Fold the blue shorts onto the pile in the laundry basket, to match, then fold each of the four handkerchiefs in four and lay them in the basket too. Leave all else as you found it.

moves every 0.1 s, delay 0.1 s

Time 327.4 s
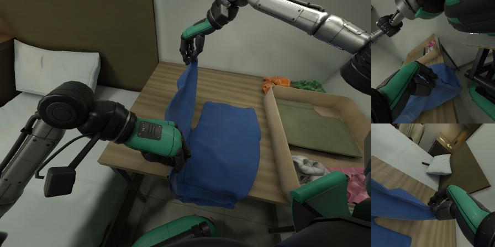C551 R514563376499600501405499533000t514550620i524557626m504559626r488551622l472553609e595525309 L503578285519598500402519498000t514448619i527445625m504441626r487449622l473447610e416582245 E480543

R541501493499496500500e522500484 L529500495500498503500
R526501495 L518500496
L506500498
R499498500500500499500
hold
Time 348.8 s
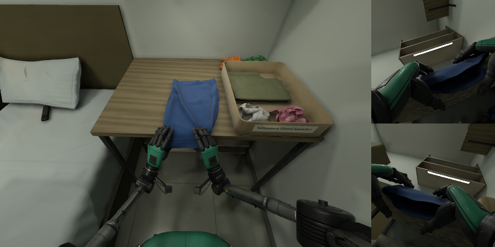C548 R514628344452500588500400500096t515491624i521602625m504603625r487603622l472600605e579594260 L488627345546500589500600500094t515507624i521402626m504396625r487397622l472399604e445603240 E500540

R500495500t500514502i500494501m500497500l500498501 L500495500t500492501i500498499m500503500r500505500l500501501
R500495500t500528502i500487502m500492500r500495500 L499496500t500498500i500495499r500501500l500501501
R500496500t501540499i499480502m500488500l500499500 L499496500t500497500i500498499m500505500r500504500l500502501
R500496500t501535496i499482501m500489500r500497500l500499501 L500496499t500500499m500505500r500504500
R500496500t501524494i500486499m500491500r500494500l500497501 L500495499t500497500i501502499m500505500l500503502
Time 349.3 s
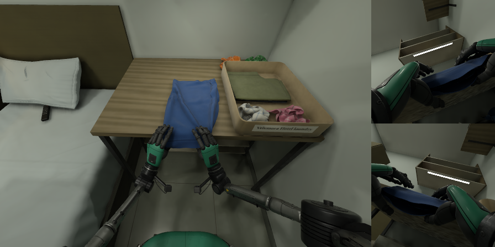C548 R514626344452500588500400501049t516524626i520584628m504593625r487597622l473595607e581594260 L488625345546501589500600500086t515502625i520403627m504400625r487402622l473403606e444604238 E500540

R500495498t501517492i500481495m500481498r500489500l500493502 L500496498t500497499i501504498m500505500r500504500
R500494496499500500500t501512494i500484496m500481498r500488500l499493502 L500495497499500500500t500496500m500505500r500505500l500503501
R500494495t500504497i500493497m500490499r500494500l500494502 L501495495t500496500i500500499m500505500l500503501
R501494493499500500500t500497500i500498499m500498501r500492500l499494501 L501495495499500500500t500495500i500504500m500505500r500505500l500504502
R501494492t499485501i501508500m500507501r500497500l500497500 L500495495499500500500i500506500m500505500r500504500
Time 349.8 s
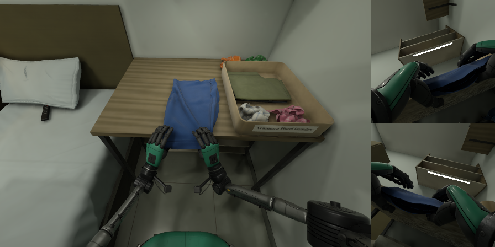C548 R514624343452502588500400502030t515528623i520571625m504574624r487584622l472588609e584593259 L489623343546502589500600498075t515497624i521407625m504408625r487409622l473408608e443604235 E500540

R500494493499500500500t500479501i501517501m500513501r500504500l500503500 L500495495498500500500i500505500m500504500
Rt500478500 Lt500495500m500502500r500505500l500505501
Rt500488500i500508500 Lt500499500i500501500m500501500r500501500l500501500
Rt500497500
Rt500502500 Lr500498500
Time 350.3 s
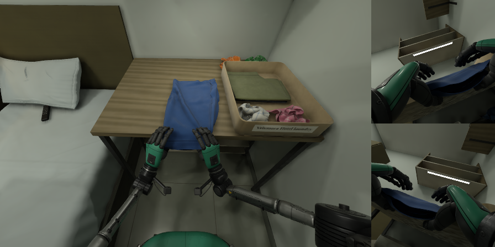C548 R514622341452503588500400503068t515504624i521587625m504587625r487587622l472589609e587592258 L489622342546504589500600496064t515492624i521413625m504412625r488414622l473412609e442604232 E500540

hold
hold
R500498497499500500500r500497500l500497500 L500498497499500500500t500499500i500501500r500504500l500503500
R501497495498500500500t500508500i500496500m500498500r500494500l500494500 L500497495t500492500i500504500m500502500r500506500l500506500
R501496494497500500500t500503500i500498500r500498500l500499500 L500496494498500500500t500498500i500503500r500502500l500503500
R500495494t500505500i500495500m500495500r500495500l500496500 L501496494497500500500t500495500i500505500m500505500r500505500l500505500e493500491
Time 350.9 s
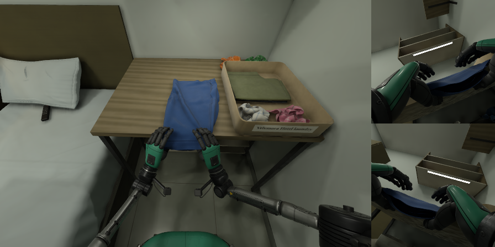C548 R514622340452505588500400505062t515509624i521585625m504586625r487584622l473585609e589592257 L489621341546505588500600495060t515490624i521415625m504413625r488417622l473416609e441604230 E500540

R501496494498500500500t500504500i500495500m500495500r500496500l500496500 L500496494t499496500i500505500m500505500r500504500e493499491
R501497495497500500500i500495500m500495500r500495500l500496500 L500496494498500500500i500505500m500505500r500505500l500506500e495499491
R500496495497500500500t500504500i500495500m500495500r500495500l500496500 L500496495497500500500t500496500i500505500m500505500r500504500e497499491
R500496496497500500500t500504500i500495500m500495500r500495500l500496500 L501496496497500500500t500496500i500505500m500505500r500505500l500505500e497500492
R500496497497500500500t500504500i500495500m500495500r500495500 L500497496497500500500t500496500i500505500m500505500r500505500
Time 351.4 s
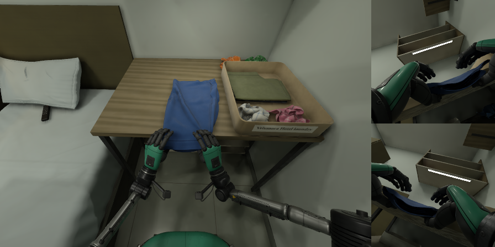C548 R514620337452509587500401510050t515514624i521578625m504579625r487578622l473580609e593591255 L489620338547509588500599490048t515485624i521422625m504421625r488422622l473422609e438604225 E500540

R501497497t500504500i500495500m500495500r500495500l500496500 L500497497497500500500t500496500i500505500m500505500r500505500l500505500
R500496497498500500500t500504500i500495500m500495500r500496500l500496500 L500496497498499500500t500496500i500505500m500505500r500504500
R500496496497500500500t500504500i500495500m500495500r500495500l500496500 L500496497498499500500t500496500i500505500m500505500r500505500l500505500
R500496496497500500500t500504500i500495500m500495500r500496500l500496500 L500496497497500500500t500496500i500504500m500505500r500504500
R500497496497500500500t500505500i500495500m500495500r500495500l500496500 L500497496497500500500t500496500i500505500m500505500r500505500l500505500
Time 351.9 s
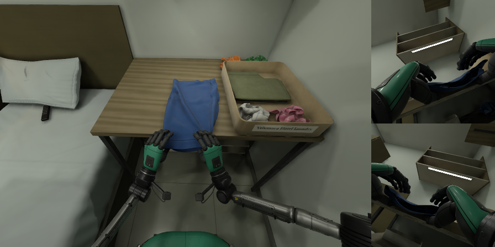C548 R514618335453514587500401515037t515519624i521571625m504571625r487570622l473574609e597590253 L489618336546514588500599485035t515479624i521430625m504428625r488430622l473428609e437603221 E500540

R500499498497500501500t500505500i500495500m500495500r500496500l500496500 L500498497498500499500t500495500i500504500m500505500r500504500
Rt500507500i500495500m500495500r500495500l500495500 L500500499498500499500t500495500i500505500m500505500r500505500l500505500
R500501499498500500500i500496500m500495500l500495500 L500501499498500500500t500495500i500504500m500505500
R500501499t499505500i500495500m500495500r500495500l500495500 L500501499498500500500t500495500i500505500m500505500r500505500l500505500
R500501499498500500500t499505500i500496500m500495500l500495500 L500501499498500500500t500495500i500504500m500505500
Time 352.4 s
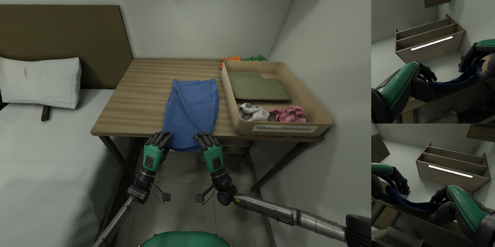C548 R514618334452517586500402520022t516527625i521563625m504564626r487564622l473567609e598589252 L489618335546517587500598480021t515473625i521437625m504436625r488436622l473435609e436603218 E500540

R500501499t500505500i500495500m500494500r500494500l500495500 L500501499498500500500t500495500i500505500m500505500r500505500l500505500
R500501499498500500500t500506500i500496500r500496500l500495500 L500501499498500500500t500495500i500504500m500505500r500504500
R500501499498500500500t500506500i500494500m500494500r500495500l500494500 L500501499t500495500i500505500m500505500r500505500l500505500
R500501499498500500500t500506500i500494500m500494500r500494500l500494500 L500501499498500500500t500494500i500505500m500505500r500506500l500505500
R500501499t500506500i500494500m500494500r500494500l500494500 L500501499t500494500i500505500m500506500r500506500l500505500
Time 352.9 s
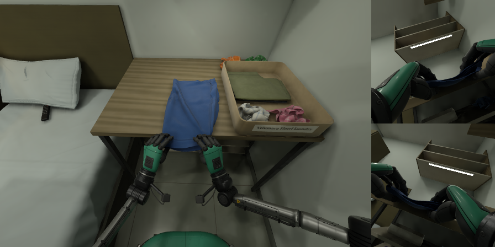C548 R514619334452520586500403523007t515534625i521556626m504556626r487557622l473559610e599589251 L489619335546520586500597477007t515466625i521444626m504443626r488443622l473441609e436603217 E500540

R500500499499500500500t500507499i500493499m500493499r500494499l500494500 Lt500494500i500506500m500506500r500506500l500505500
R500500499t500508499i500493498m500493499r500493499l500494500 Lt500493499i500507499m500506499r500506499l500505500
Rt501512497i499493498m500495498l500495500 Lt500494499i500508498m500508499r500506499l500505500
Rt502527489i498486494m501491495 Lt501480494i499511496m500507497l500504500
Rt505540480i497478490m502487492 Lt503466485i498517492m501510494l500503500
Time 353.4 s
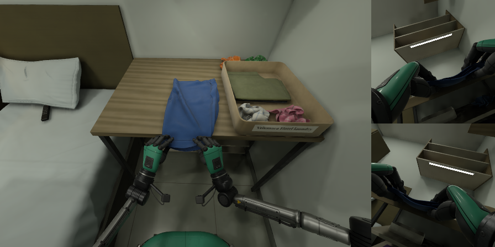C548 R514619334452521585500403524003t515535626i521553626m503552627r487549622l473550610e599589251 L489619335546521586500597476003t515466626i522448626m504448627r487451622l473449609e436603217 E500540

Rt505543477i498476488m502486492 Lt505454477i497523489m501513492
Rt505542478 Lt505456477
hold
Ri497476489
R500497501498500500500 L500497501498500500500i498525488
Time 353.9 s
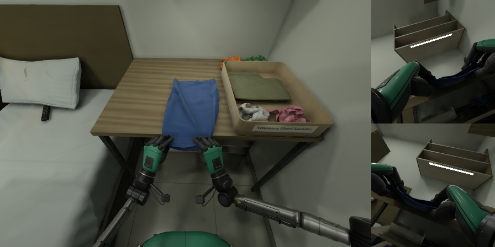C548 R514619334452521585500403524002t515536625i521553626m505553627r487548622l473549610e599589251 L489619335546521586500597476000t515462626i521447626m504448627r487452622l473451609e436603217 E500540

R500489506495500500500 L499489506494500500500
R501482511491500500500 L499481510491500500500
R501477514487500499500t505543478 L499477513488500500500
R500476515485499499500 L499476515485501501500
R500475515484499500500 L499475516484501501500
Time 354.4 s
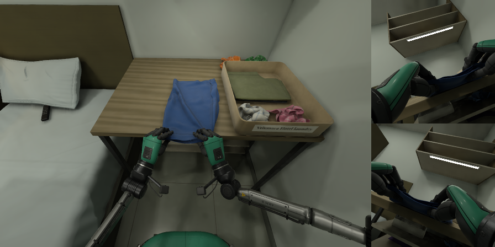C548 R515612338452534581499408539001t516536626i522552626m505552627r487547621l473549610e604586250 L489612339547534582500592462000t515463626i521447626m503448627r487453621l473451609e434602216 E500540

R500475515484499499500 L499475515484501501500
R500475515485499499500 L499476515484500500500
R500477516485499499500 L499477516485500501500
R500480516485499499500 L499480515485501502500
R500482516486499498500 L499482515486501502500
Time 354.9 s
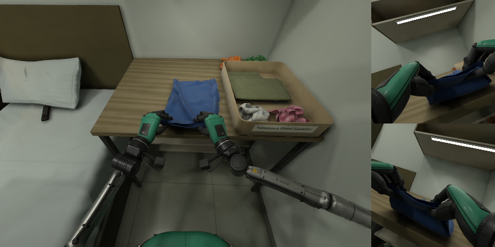C548 R514601346451556567497422563001t515536626i522552626m505552627r487547621l473549610e610579253 L489600347547556568498578437000t515463626i521447626m503448627r487453621l473451609e432602221 E500540

R500482516486499498500 L500483515486501502500
R500482515485499498500 L500483516486501502500
R501483515485499497500 L500482516486502502500
R501483516485499497500m500485493e503469526 L499482516486502502500
R500483516485499498500e501468525 L499483515486501503500
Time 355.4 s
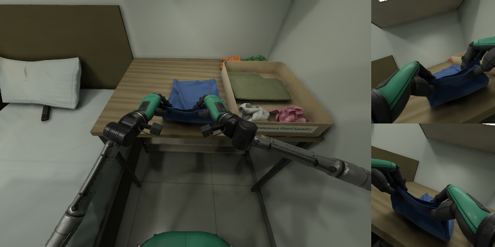C548 R514592354453573549492441580001t515536626i522552626m505552627r487547621l473549610e612568264 L489592355547573550494559419000t515462626i521447626m503448627r487453621l473451609e430601237 E500540

R500483516486499498500e498469523 L499484515486501503500
R500483516486499498500t505543477i496476488 L500483516486502502500
R501486513487499498500 L500485513488501502500
R500492507 L500491507493501501500
Ri496475488
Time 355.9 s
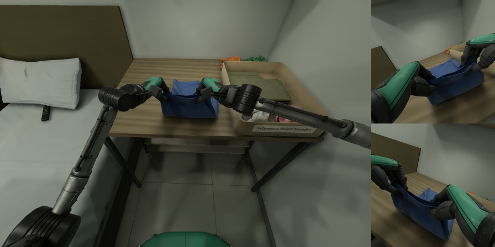C548 R514585361455584529488462592000t516538625i522552626m502549626r487547621l473549610e611553275 L489585361544584530490538408000t515462626i521447626m503448627r487453621l473451609e431596257 E500540

hold
hold
hold
hold
Le488495503
Le473487507
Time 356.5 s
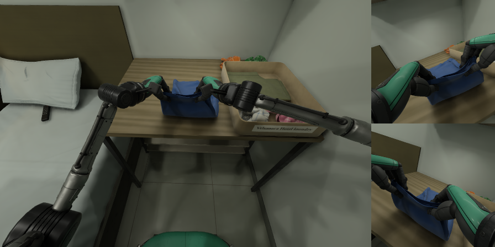C548 R514585361455585529488462592000t516538625i522552626m502549626r487547621l473549610e611553276 L489585362545585529489537408000t515462626i521447626m503448627r487453621l473451609e431595258 E500540

R500499499 Le465481510
Le465478510
L500499500500500500500e468476510
Le471473510
Le475475509
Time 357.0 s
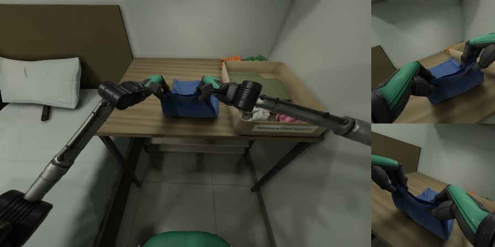C548 R514585360455585529488462592000t516538625i522552626m502549626r487547621l473549610e611552276 L489585361544585529489537408000t515462626i521447626m503448627r487453621l473451609e415585262 E500540

hold
hold
hold
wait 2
B501500500
B505500500
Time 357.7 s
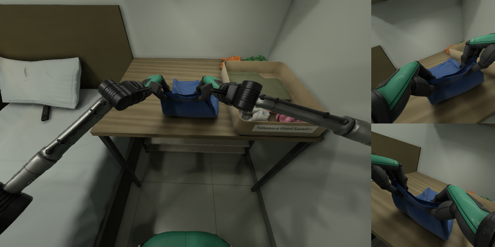C548 R514585360455585529488462592000t516538625i522552626m502549626r487547621l473549610e611552276 L489584362544585529490537408000t515462626i521447626m503448627r487453621l473451609e409579265 E500540

B511500500
B516500500
B520500500
B524500500
B528500500
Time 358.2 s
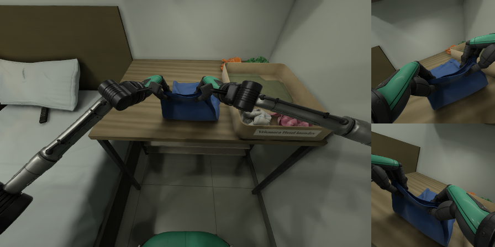C548 R514585360455585529488462592000t516538625i522553626m502549626r487547621l473549610e611552276 L489584362544585529490537408000t515462626i521447626m503448627r487453621l473451609e409579265 E500540

B531500500
B534500500
B537500500
B539500500
B540500500
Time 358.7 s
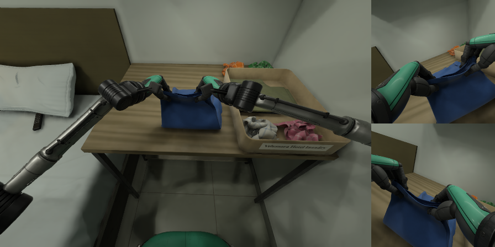C548 R514585361455585529488462592000t516538625i522553626m502549626r487547621l473549610e611552276 L489584362544585529490537408000t515462626i521447626m503448627r487453621l473451609e409579265 E500540

B541500500
B542500500
B541500500
B540500500
B538500500
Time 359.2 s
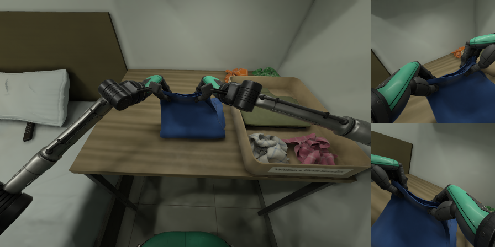C548 R514585360455585529488462592000t516538625i522553626m502549626r487547621l473549610e611552276 L489584361544585529490537408000t515462626i521447626m503448627r487453621l473451609e409579265 E500540

B536500500
B533500500
B531500500
B527500500
B523500500
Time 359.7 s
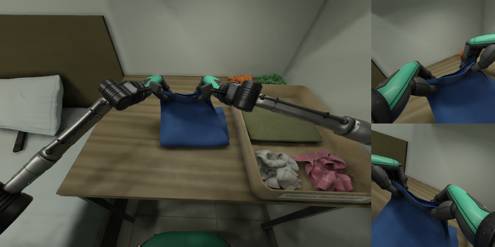C548 R514585360455585529488462592000t516538625i522553626m502549626r487547621l473549610e611552276 L489585361544585529489537408000t515462626i521447626m503448627r487453621l473451609e409579265 E500540

B518500500
B513500500
B508500500
hold
hold
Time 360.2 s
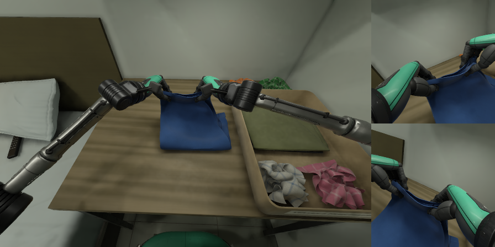C548 R514585360455585529488462592000t516538625i522553626m502549626r487547621l473549610e611552276 L489585361544585529489537408000t515462626i521447626m503448627r487453621l473451609e409579264 E500540

hold
hold
hold
R500506506495499498500 L500506506495501502500
R500511511491498497500 L500512511491502503500
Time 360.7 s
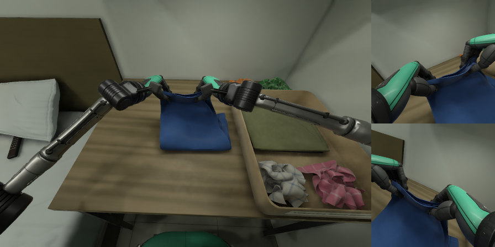C548 R514585360455585529488462592000t516538625i522553626m502549626r487547621l473549610e611552276 L489584361544585529490537408000t515462626i521447626m503448627r487453621l473451609e409579265 E500540

R499514514489497497500 L500514513489503503500
R499514514488497496500 L500514513488503503500
R499513513488497496500 L499513513488502504500
R500513513489498496500 L499513513489502504500
R500513513489498496500 L500514512489503504500
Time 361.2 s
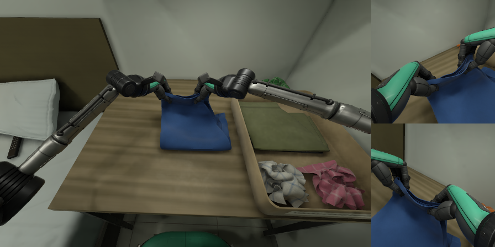C548 R514592366460591510482482597000t516538625i522553626m502549626r487547621l473549610e604548283 L488592367540591510484518403000t515462626i521447626m504448627r487453621l473451609e414575273 E500540

R500514513488497496500 L500514512489503504500
R500513512489497496500 L500514511490503504500
R500514510490498496500 L500514510490502504500
R500513508490498495500 L500513509490502505500
R500513508490498495500 L500513508490502505500
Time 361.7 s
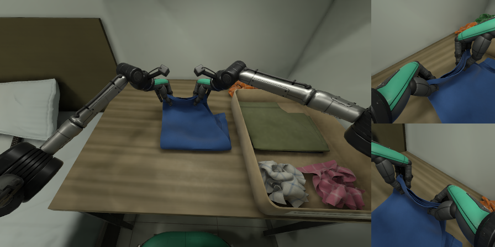C548 R514600372466594489477503597000t516538625i522553626m502549626r487547621l473549610e594547290 L488600373534593490478497402000t515462626i521447626m504448627r487453621l473451609e423571282 E500540

R501514509490498495500 L500514508490503504500
R501515509490498496500 L499515509490503504500
R500516509491497495500 L499515509490502505500
R501516507492497495500 L500515508492502505500
R501510504495498496500 L500510504495502504500
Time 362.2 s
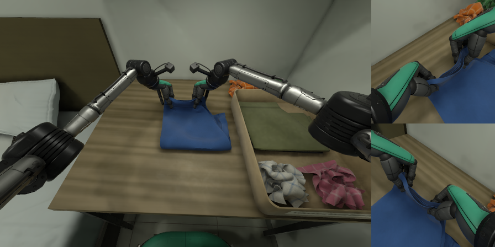C548 R513608376475592470473523594000t516538625i522553626m502549626r487547621l473549610e579549296 L488608377526592471475477406000t515462626i521447626m504448627r487453621l473451609e435564291 E500540

hold
hold
L498499500
hold
Rt505541478 L498500501501500500500t505458478
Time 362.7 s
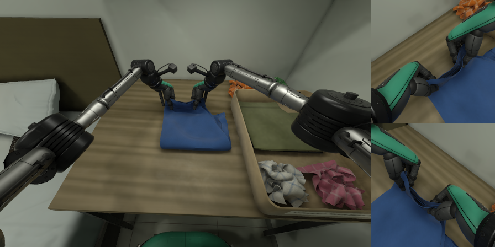C548 R513610377478591466472528592000t516538625i522553626m502549626r487547621l473549610e573549297 L489610378523591466474472408000t515462626i521447626m504448627r487453621l473451609e440561293 E500540

R502500501501501500500t503532485i497481492m503492495r500502500l499502500 Lt503467484i498518492m501509494r500497500l499497500
R502499502502500500500t501517494i498491496m502497497r500504500l499504500 L498499502502500500500t501483494i499509496m501504497r500496500l500496500
R502499503502500500500t499500499i499506500m502507499r500508500l500508500 L499499503t499500499i499496499m500494499r500489501l499487501
R501499503502500500500t499504499i498498499m501502499r500504500l500503500 L499499503502499499500t498497499i497501499m500499500r500495500l500496500
R501500503502500501500t499498499i499502498m502506499r500507500l500505500 L499499503502499499500t498503498i498497498m500494499r500492500l500494500
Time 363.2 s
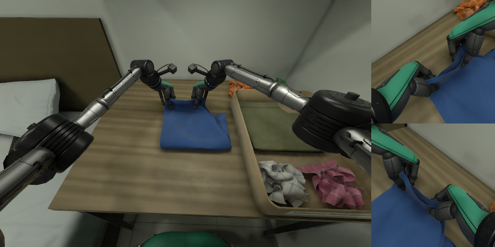C548 R514610378477592468472526593002t516538625i522557627m503554626r487552621l472555610e573549297 L488610379523592468474474407003t516462625i522444626m504445626r487446622l472443610e439562293 E500540

R500499502502500501500t498500499i499499498m501503499r500503500 L499499502502500500500t499500498i499500498m500498499r500498500l501499499
R500499502t498494499i499506497m501509499r500508500l500507500 L500499502502501500500t499506498i499494498m501492499r500493500l500494500
R500499503502500500500t498497499i499502498m500504500r500503500l500504500 L500499503502500499500t499503499i500497499m500497500r500498500l500497500
R500499505503500500500t499492499i500507498m500506500r500507500l500507500 L500499504503499499500t499509499i500491499m500493500r500493500l500492500
R501500506504501501500t500495500i500504501 L500499506504499499500t500505501i500495501
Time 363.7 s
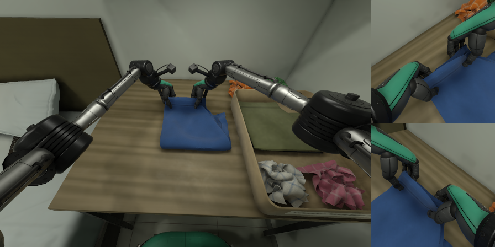C548 R514610380477593471472522593012t514533624i520560624m505561625r487560621l472561610e573549297 L488610380524593471474478406013t515467623i520439624m504439625r487440621l472438609e439562292 E500540

R501500506504501501500t501491500i501508501m500508500r500509500l501508500 L500500506504500499500t500509501i501491501m500491500r500490500l500491500
R501500506504501501500t501496501i501504502m500504501r500505500l500506500 L499500506504500500500t500504501i501497501m500495500r500494500
R501500506504501500500t500492501i500508501m500508501r500509500l500510500 L499500506504499500500t500507500i501493500m500492500r500491500l500492500
R501500506504501500500t500497500i500503500m500503500r500503500l500504500 L499500507504499499500t500502500i500498500m500498500r500498500l500497500
R501499506504500501500t500493500i500507500m500507500r500507500l500507500e501497501 L499500507504499499500t500507500i500493500m500493500r500493500l500493500
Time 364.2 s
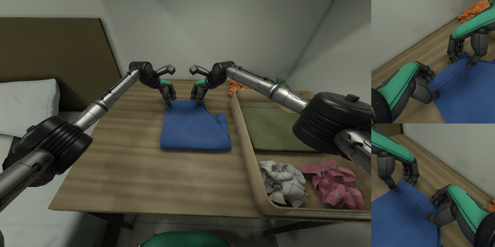C548 R514610383475594478474515595032t515524625i521570625m504570626r487570621l472573610e574550297 L488610384526594479475485404033t515477624i521429625m504429625r487428622l473427609e438563292 E500540

R501499507504501501500t500499500i500501500m500501500r500501500l500500499 L499500506504499499500t500503500i500498500m500498500r500498500l500498500
R501499507504501501500t500494500i500505500m500505500r500506500l500506500 L499500506504499500500t500508500i500493500m500493500r500493500l500493500
R501500506504501501500t500498500i500501500m500502500r500502500l500502500 L499500507504499500500t501502500i500498500m500498500r500498500l500498500
R501500507504501500500t500493500i500507500m500507500r500507500l500508500 L500499507504499499500t501507500i500493500m500493500r500493500l500494500
R501498506504501500500t500498500i500502500m500502500r500501500l500501500 L499497506504499499500t500502500i500498500m500498500r500498500l500498500
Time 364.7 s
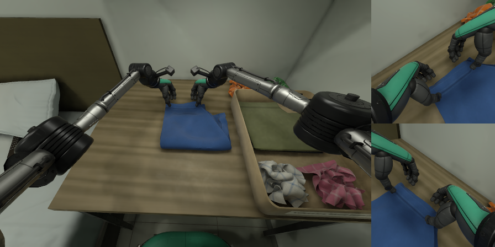C548 R515610387473595485475508596042t515518624i521575625m504576625r487576621l473578610e574549297 L487610388527595486476492403046t515484624i521423625m504423625r487422622l473420609e439563292 E500540

R502487503506501500500t500494500i500506500m500506500r500506500l500506500 L497488502506499500500t500506500i500494500m500494500r500494500l500494500
R504476499508501500500t500499500i500501500m500501500r500501500l500501500 L495477499508499500500t500502500i500498500m500498500r500498500l500498500
R505470497509501500500t500494500i500506500m500506500r500506500l500506500 L495470497509499500500t500504500i500496500m500496500r500496500l500496500
R505469494508501500500t500498500i500502500m500501500r500502500l500501500 L495469495508499501500i500499500m500498500r500498500l500499500
R506469483507501499500t500495500i500505500m500505500r500505500l500504500 L494469484507499501500t500503500i500497500m500497500r500497500l500497500e471502489
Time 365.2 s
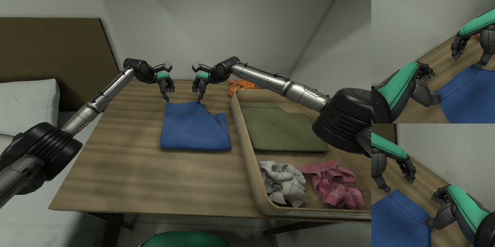C548 R516601388473596498477496597055t515512625i521582625m504582626r487582621l472585610e582547296 L485601389527596499478505403057t515489624i521417625m504417625r487416622l472414610e433565290 E500540

R506468471506501498500t501498500i500502500m500502500r500502500l500501500 L494468471506499502500
R506467464505501498500t501496500i500503500m500504500r500504500l500503499 L493467463505499502500t500503500i500497500m500498500r500498500l500498500
R506468465504501498500i500502500 L494468465505499502500
R504480478503501498500t500498500e518489490 L496481478
R502494492l500501500 L498494492
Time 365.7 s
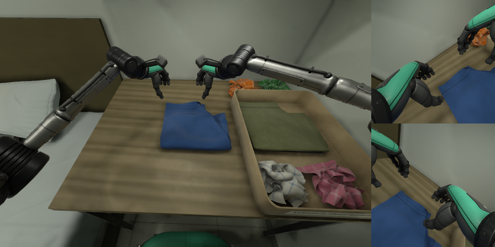C548 R520584374476597509479485597064t515508625i521586625m504586626r487587621l473588609e600540289 L482584375524597510480515403064t515493624i521413625m504414625r487413622l472411609e417567282 E500540

hold
L500501501499500500500
hold
hold
hold
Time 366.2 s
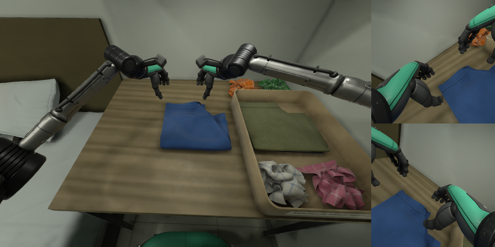C548 R520584373477597509479486597064t515507625i521586625m504587626r487587621l473589609e601539288 L482584374524597509480514403064t515493624i521413625m504414625r487413622l472411609e415566281 E500540

R499499500
hold
hold
R500499500
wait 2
R504503486500501500500 L504503487501500501500
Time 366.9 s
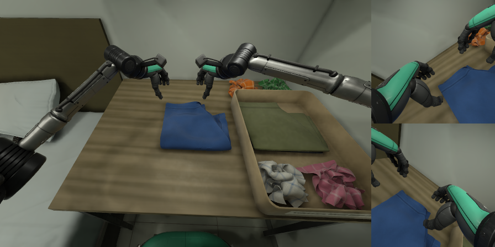C548 R520584373477597509479486597064t515507625i521586625m504587626r487587621l473589609e601538288 L482584374524597509480514403064t515493624i521413625m504414625r487413622l472411609e415566281 E500540

R507506473501502499500r501499500 L508506473i500501500l500499500
R509507466502502499500 L510507465502500502500
R509507466502502498500 L509506466502500502500
R509508467501502498500 L509508467502500502500t500499500l500501500
R508508468501502498500l500499500e517500484 L509509467l500501500
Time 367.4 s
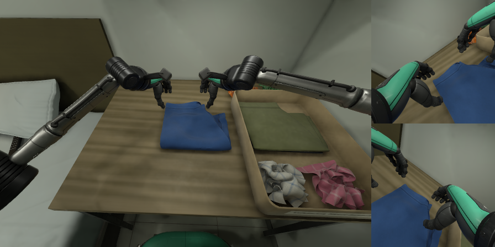C548 R523587361479597513482483597065t515507625i521586625m504587626r488587621l473589609e609540282 L486587361521597512480516403064t515493624i521414625m504414625r487413622l472411609e411570276 E500540

R508509467501502498500t500505500i500497500m500499500e516500484 L510508467501500501500
R509508467501502498500t500501500i500499500e514501484 L510508467501500501500
R509508467501502499500 L510507467502500502500
R508509468501502499500i500501500 L509509467e494504489
R505516470 L507515469
